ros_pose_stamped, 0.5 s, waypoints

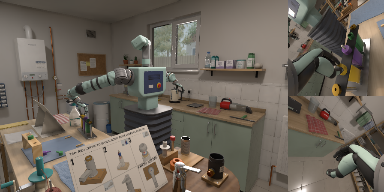R 29 -563 289, 0 0 -100, -72 -69 0, 40, tips 12 13 104, 18 66 105, 3 66 105. L 437 340 161, 0 1 -100, 75 66 1, 10, tips 16 -29 103, 18 -54 105, 4 -50 104. Base. Camera -973 1002 571, 69 -70 -17, -71 -70 -1
right_pose: {position: {x: 0.0294, y: -0.5633, z: 0.2893}, orientation: {x: 0.920, y: -0.391, z: -0.001, w: 0.001}}
right_gripper: {position: 0.0403}
right_thumb: {thumb_x: 0.0124, thumb_y: 0.0127, thumb_z: 0.1042}
right_index: {index_x: 0.0179, index_y: 0.0656, index_z: 0.1054}
right_middle: {middle_x: 0.0033, middle_y: 0.0657, middle_z: 0.1052}
left_pose: {position: {x: 0.4366, y: 0.3397, z: 0.1611}, orientation: {x: -0.410, y: -0.912, z: -0.004, w: 0.003}}
left_gripper: {position: 0.0102}
left_thumb: {thumb_x: 0.0162, thumb_y: -0.0291, thumb_z: 0.1030}
left_index: {index_x: 0.0179, index_y: -0.0541, index_z: 0.1051}
left_middle: {middle_x: 0.0036, middle_y: -0.0496, middle_z: 0.1038}
base: {forward: 0.0000, left: 0.0000, turn_left: 0.000}

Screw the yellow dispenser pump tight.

right_pose: {position: {x: 0.0320, y: -0.5615, z: 0.2903}, orientation: {x: 0.920, y: -0.391, z: -0.001, w: 0.001}}
right_gripper: {position: 0.0405}
right_thumb: {thumb_x: 0.0122, thumb_y: 0.0129, thumb_z: 0.1042}
right_index: {index_x: 0.0180, index_y: 0.0657, index_z: 0.1053}
right_middle: {middle_x: 0.0033, middle_y: 0.0656, middle_z: 0.1052}
left_pose: {position: {x: 0.4370, y: 0.3392, z: 0.1686}, orientation: {x: -0.337, y: -0.941, z: 0.000, w: 0.002}}
left_gripper: {position: 0.0000}
left_thumb: {thumb_x: 0.0134, thumb_y: -0.0343, thumb_z: 0.1015}
left_index: {index_x: 0.0169, index_y: -0.0461, index_z: 0.1032}
left_middle: {middle_x: 0.0036, middle_y: -0.0486, middle_z: 0.1038}
base: {forward: -0.0001, left: -0.0001, turn_left: 0.000}
